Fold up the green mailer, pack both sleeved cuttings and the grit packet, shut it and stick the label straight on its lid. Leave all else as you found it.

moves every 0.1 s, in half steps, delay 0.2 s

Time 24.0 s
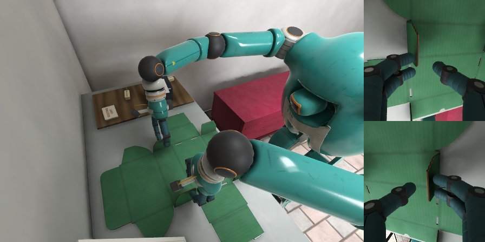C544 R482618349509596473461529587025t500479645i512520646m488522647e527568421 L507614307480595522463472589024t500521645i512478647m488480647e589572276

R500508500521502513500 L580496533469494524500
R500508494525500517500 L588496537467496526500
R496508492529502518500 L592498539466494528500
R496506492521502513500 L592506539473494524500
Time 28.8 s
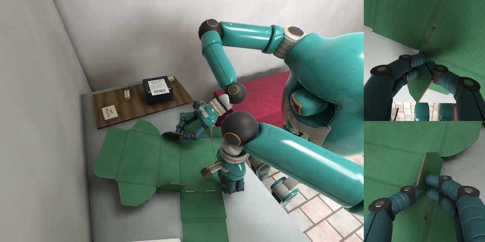C544 R497624358423559475466495594002t500490646i512509647m488510648e525563441 L529625313504600501461501592002t500508645i512494646m488485649e590573275

hold
R506512498t500507497i500493498m500491497 L492510500t500493497i500504498m500512496
R506508498t500502499i500498499m500498499 L492506500t500499499i500501500m500503499
R506502498t500499500i500501500m500501500 L494500502t500501500i500499500m500499500
R502496498502500494500t500497500i500502500m500503500 L496496500498500506500t500503500i500497500m500498500
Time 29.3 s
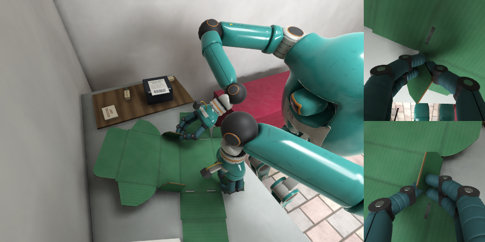C544 R497624358424560475466495594002t500490646i512510647m488510648e525563441 L529625313505600501461501592002t500508645i512494646m488485649e590573275

R488484501505512480500t500491500i500508500m500509500 L508492496495510524500t500504500i500496500m500496500
R480480505510520461500t500488500i500512500m500512499 L518488493490520543500t500506500i500493500m500495499
R480480503511524453500t500490500m500509499 L521490491489524553500t500511500i500488501m500493499
R478484503511524451500 L519494491489524553500m500496499e573494444
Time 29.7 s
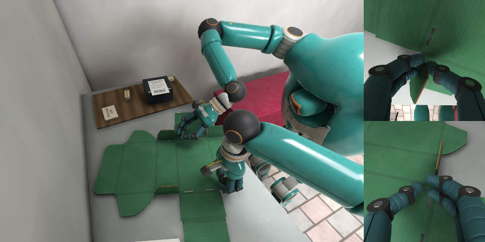C544 R497623358428566478468496595007t500488646i512511647m488513648e526561441 L528624313497600500463499593006t500511645i512491646m488483649e592572272

R476490505511524449500m500502500 L519498491489524553500m500498499
R476492505511526449500 L519500491489524553500t500503500m500501499
R478494505511526451500 L519500491491524553500
R480496505509522453500 L520500493491522549500i500499500
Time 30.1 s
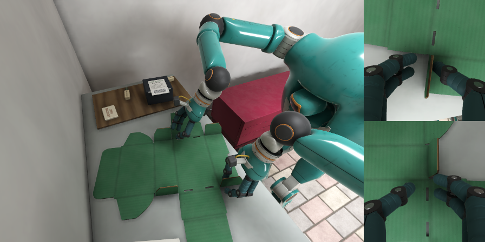C544 R493620360454588495485497599026t500478646i512521647m488521647e526557437 L531622310458591495481497598024t500521645i512481647m488478647e608571260

R488498503506514472500 L512500497494514530500
R496500502501506490500 L504500500
hold
R498502502
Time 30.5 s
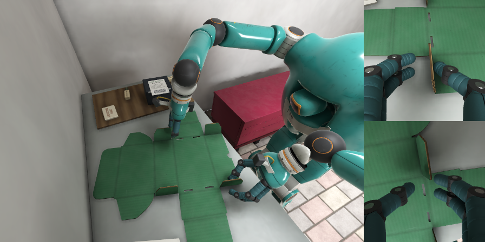C544 R490619361483598507499493600026t500478646i512521647m488521647e526559427 L534621309431572498497500600026t500522645i512479647m488479647e622575253

R496502498502498498500 L498502500
R478506497503494486500 L494500504500494496500
R462510494503490476500t500505500i500495500m500496500 L491496511500490494500t500496500i500505500m500505500
R464510494501490476500i500494500m500495500 L491496513500490494500
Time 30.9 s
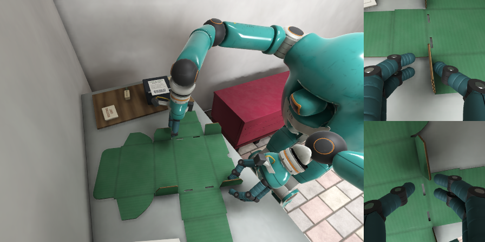C544 R490619361485599507498493600026t500478646i512521647m488521647e526559427 L534621309430572498497500600026t500522645i512479647m488479647e622575253

R474506496501492482500t500505500i500494500m500495500 L494498508500492496500t500496500i500506500m500505500
R478504497501494486500t500505500i500494500m500495500 L496498506500494498500t500496500i500506500m500506500
R478506497501496486500t500505500i500494500m500494500 L496498506500494498500t500496500i500506500m500506500
R482506497501496488500t500505500i500494500m500494500 L496498504t500496500i500506500m500506500
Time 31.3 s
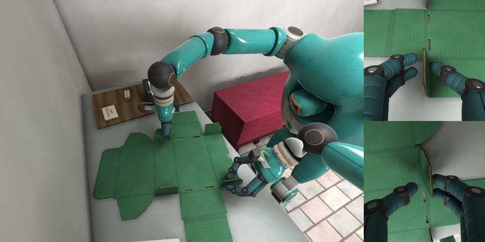C544 R484620360501600507491493599018t500482646i512517647m488517647e528564416 L533621311433574494491500600018t500518645i512483647m488483647e617575255

Rt500505500i500494500m500494500 L498498502500498498500t500496501i500506500m500506500
Rt500505500i500493500m500494500 Lt500496501i500506500m500506500
Rt500505500i500493500m500494500 L500500502t500495500i500506500m500506500
Rt500505500i500495499m500494500 Lt500494500m500505500
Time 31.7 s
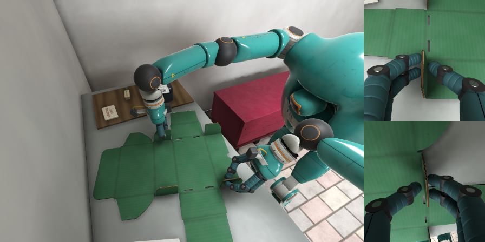C544 R481621359509599508487493599006t500488646i512511647m488511647e533567402 L532620312435575492488500599007t500514645i512490647m488489647e614575256

Rt500509496i500492496m500493497 Lt500496499i500503499m500503499
Rt500520488i500484491m500485492 Lt500485493i500512494m500511495
Rt500529480i500476486m500478486 Lt500475485i500521488m500519489
R500500500500500502500m500478487 Lt500470480i500525485m500523486
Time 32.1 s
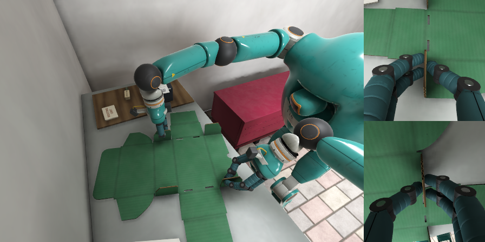C544 R481621359509599508487493599000t500491647i512507648m488508648e533566402 L532620312435575491487500599000t500511647i512493648m488494647e614575256

R502498498498498508500t500528481i500476486m500477487 L502502502502498496500m500522487
R504496496499494514500t500528482 L504506504502496492500i500525486m500523487
R508494496497490518500 L506504508501492488500
R509494489495486522500 L509502512503486484500
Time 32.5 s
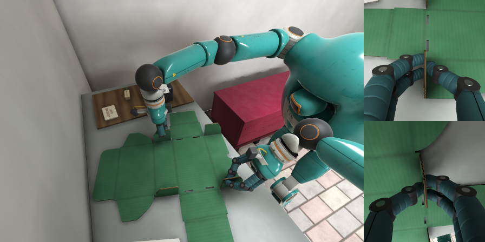C544 R481621359506600508487493599000t500493644i512506647m488507646e531566406 L532621312436576491487500599000t500508645i512494646m488495646e614575257

R511494487493484524500 L511498513505482478500
R513494483493480524500 L513496515506480474500
R513496483491478525500 L511496515506480474500
R513498483491480525500 L511498515509480475500
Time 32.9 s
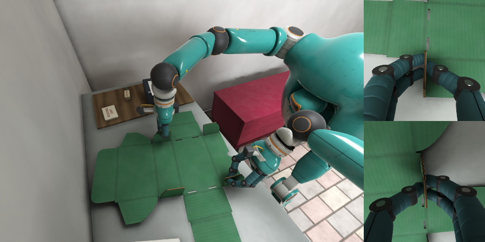C544 R482620357489599505479493597000t500493644i512506647m488507646e528562418 L534621314446583488477500597000t500508645i512495646m488495646e608574260

R513498487491482521500 L509498514509482477500
R511498489491484519500 L507498512507486480500e477488517
R510498493493488516500 L502498506507490482500t500472482i500523488m500525485
R508500496495494512500i500474485e499492516 L498500504507494486500
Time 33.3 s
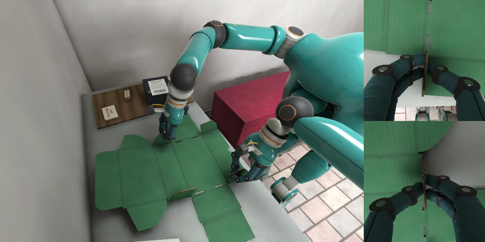C544 R484620354474596498467493594000t500493645i512507647m488506646e526560426 L537620317462591486465500594000t500508645i512495646m488494647e601573264

Re500494508
hold
hold
hold
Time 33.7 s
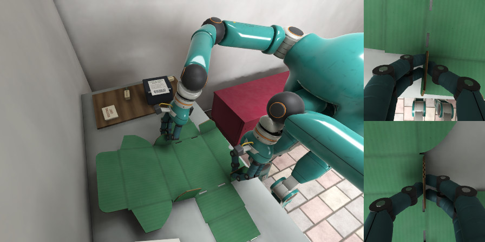C544 R485619353464593492461493592000t500493645i512507647m488506646e526559430 L538620318473596488459500591000t500508645i512496646m488494647e599572266

R498504498496502506500 L498500498504502492500
R496506496493502514500 L494498496507502486500
R502508500489502523500 L490498495511502477500
R508506506488502529500 L486500495512502471500
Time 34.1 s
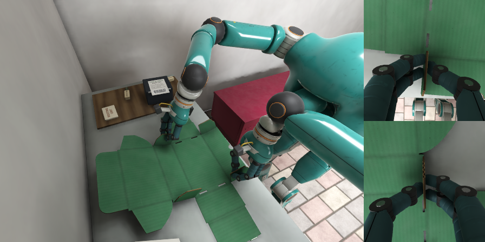C544 R485619353463592491462493592000t500493645i512507647m488506646e526559430 L538620318475596488459500591000t500508645i512496646m488494647e599571266

R512508507486502531500m500478489 L484502495514500469500
R514512507486500529500 L486502495514500471500
R510512505491500519500 L492504496509500481500i500522489m500526484
L496504498
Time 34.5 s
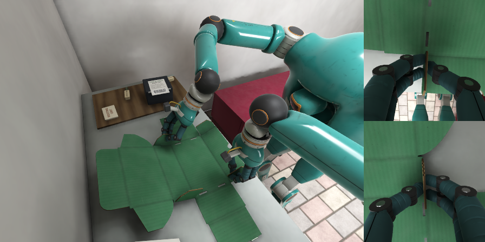C544 R486620353446582484464494593000t500493645i512507647m488506645e526559436 L536620317493600497460500592000t500508645i512496646m488494647e595572270

hold
R498510500
L500504500502500496500
R502508502497502510500 L496504496505502488500
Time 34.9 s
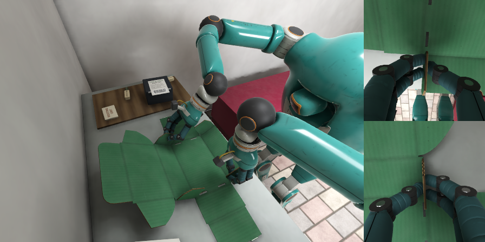C544 R487620353439577481464495593000t500493645i512507647m488506645e526559438 L535620316501600500460500592000t500508645i512495646m488494647e593572272

R508506502491502521500e500502502 L492506492509502477500
R510508503489502523500e498508508 L487508491512502471500
R510508505489502523500e498514506 L485512491512502469500e468500536
R512512507491502521500 L483514491512500469500e466492542
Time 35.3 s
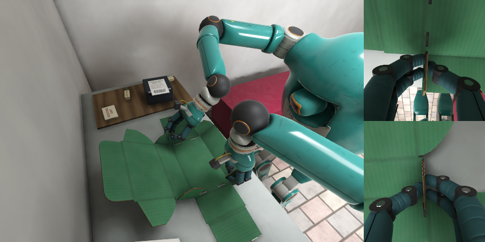C544 R488620353434572479465495594000t500493645i512507647m488506645e526560438 L534620316508600504461500592000t500509645i512495646m488495647e591572274

R512512505493500514500 L483516491510500471500e467490546
R512514505497500510500 L485518491509500479500e474496538
R510514505498500506500 L487520491505500488500e480502529
R508514504 L492518494
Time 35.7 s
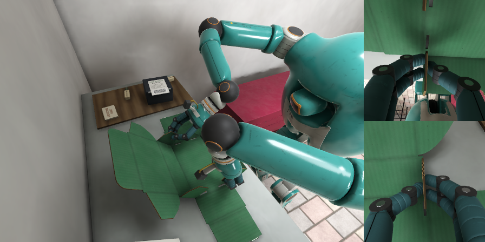C544 R490620354424561475466496594000t500493645i512507647m488507646e525562440 L531621315529595513461500592000t500509645i512495646m488495647e584571282

hold
L500512498
hold
hold
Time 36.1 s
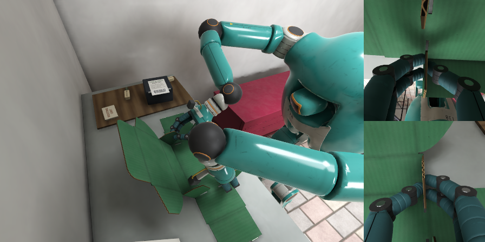C544 R492621355422557474466496594000t500493645i512506647m488507646e525563440 L529622314534593515461499592000t500508645i512495646m488495646e581570287

R504512502502502498500i500473485m500478489 L500514496496500504500
R508514504 L500514496495502510500
R512516503 L498516494493500516500
R514520505502500496500 L496518494491500521500
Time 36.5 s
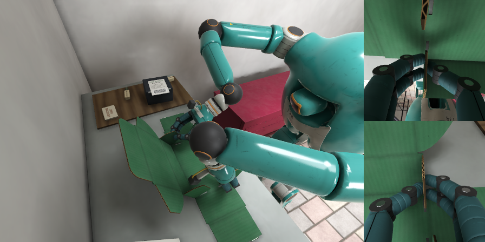C544 R492621355422557475467496594000t500493645i512506647m488507646e525563440 L529622314532594514461499592000t500508645i512495646m488495646e582570286

R514522505504500494500 L494520494489500523500
R514522507 L494520496489498523500
R516524505504500494500 L494522496489498523500i500524486
R516526505506500492500 L494522494489498523500
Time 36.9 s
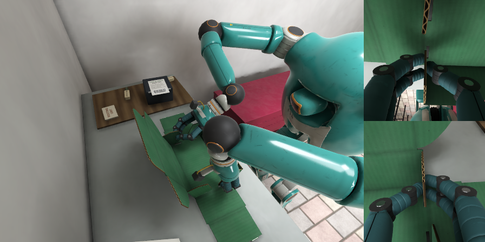C544 R494622356422557475467497594000t500493645i512506646m488507647e525564440 L528622313519598508462499593000t500508645i512494647m488495645e585569281

R512526505 L496522494489498521500
R510524503504498494500t500527483i500474485m500477487 L496520496491500517500m500524488
L496518496495500510500
hold
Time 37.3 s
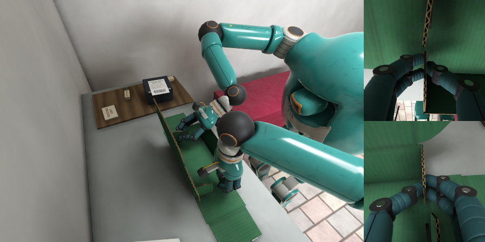C544 R497624357423559476468496595000t500493645i512506646m488507647e525564440 L527624313505600502462500592000t500508645i512494647m488495645e589568276

hold
Li500525485
L496516496
R504516502 L496518494
R504518502 L494522492
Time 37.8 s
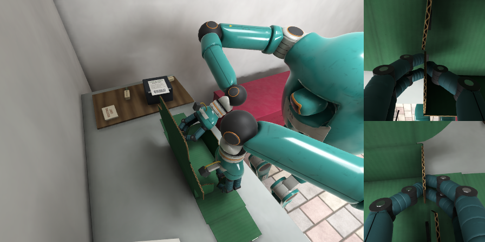C544 R497625357423559475467497594000t500493645i512506646m488507647e525565440 L527624313503600501462500593000t500508645i512494647m488495645e590568275

R504518502 L494522492
R504518500 L494522492
R504518500 L496520492t500473483i500526484m500523488
hold
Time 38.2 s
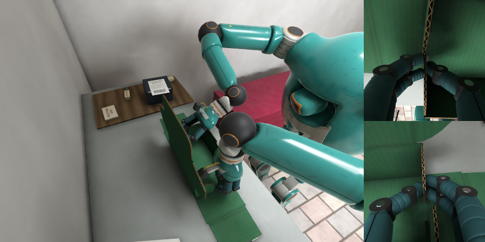C544 R497625357423559475467497594000t500493645i512506646m488507647e525565440 L526625312503600502462500593000t500508645i512494647m488495645e590569275

hold
hold
hold
Ri500475487m500476486 L496516494500500498500
R502516500504500496500 L496518494502500496500
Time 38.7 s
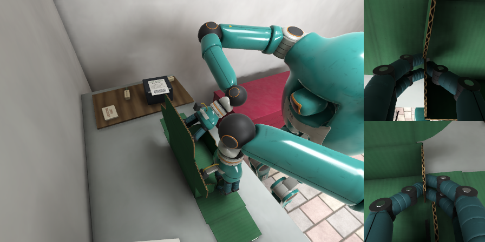C544 R498625357423559475467497594000t500493645i512506646m488507647e525565440 L526626312503600501462500592000t500508645i512494647m488495645e590569275

R504520502500500506500
R506524502495500514500 Li500527483m500522489
R506522502497498510500 L498514494498498500500
Rt500528482
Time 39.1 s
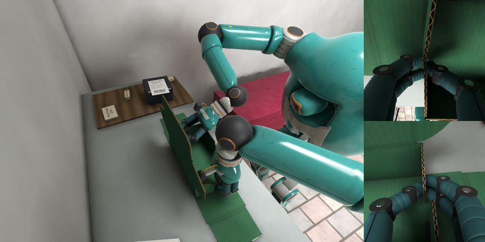C544 R498625357421556475468497595000t500493645i512506646m488507647e525566440 L526626312505600503462499593000t500508645i512494647m488495645e589569276

R502522502504500500500
hold
hold
R504524504506498498500
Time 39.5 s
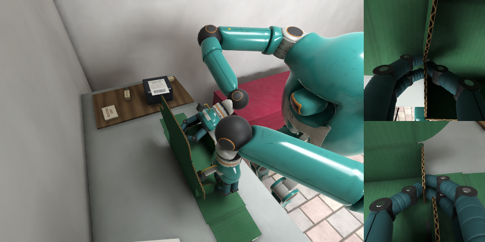C544 R498625357419551473468498595000t500493645i512507646m488507647e525568440 L526626312505600503462499592000t500508645i512494647m488495645e589569276

R506526504508498494500 Lt500479488i500522488m500516493
L498510496t500492497i500508497m500506498
L498506496t500501500i500499500m500499500
L498502498t500502500i500498500m500498500
